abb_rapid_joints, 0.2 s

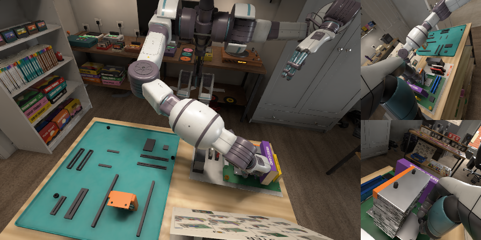R joints 101 2 -95 65 115 -57 -45, 673 285 58, -18 -2 -98, -16 99 1, 0, tips 9 46 152, 25 73 155, 8 54 83. L joints 121 119 -71 139 119 -74 -17, 331 429 385, 0 0 -100, -77 64 0, 119, tips 21 12 152, 34 -127 155, 9 -129 155. Torso joints 477. Base. Camera 1107 16 694, -74 -7 -67, -15 99 7
T_ROB_R: MoveAbsJ [100.7,2.2,-94.9,64.5,115.3,-57.1,-45.4], vmax, fine, tool0;
T_ROB_R: g_MoveTo 0.0;
T_ROB_R: Set_thumb [9.0,46.1,152.1];
T_ROB_R: Set_index [25.2,72.6,154.7];
T_ROB_R: Set_middle [8.4,54.4,83.2];
T_ROB_L: MoveAbsJ [120.9,118.6,-70.6,138.8,118.7,-74.0,-16.9], vmax, fine, tool0;
T_ROB_L: g_MoveTo 119.0;
T_ROB_L: Set_thumb [21.0,12.1,152.4];
T_ROB_L: Set_index [33.8,-126.7,154.7];
T_ROB_L: Set_middle [8.6,-128.5,154.6];
Set_torso [477.1];
Set_base [0.0,0.0,0.0];

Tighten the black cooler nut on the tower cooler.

T_ROB_R: MoveAbsJ [100.6,2.7,-94.9,65.4,115.4,-56.6,-44.4], vmax, fine, tool0;
T_ROB_R: Set_thumb [25.0,66.1,147.1];
T_ROB_R: Set_index [27.1,56.6,148.7];
T_ROB_R: Set_middle [8.4,54.5,79.2];
T_ROB_L: MoveAbsJ [120.9,118.7,-70.5,138.9,118.8,-74.0,-16.9], vmax, fine, tool0;
T_ROB_L: Set_thumb [22.0,12.5,152.8];
T_ROB_L: Set_index [33.9,-128.3,154.8];
T_ROB_L: Set_middle [8.6,-129.1,154.6];
Set_base [0.0,-0.1,0.0];
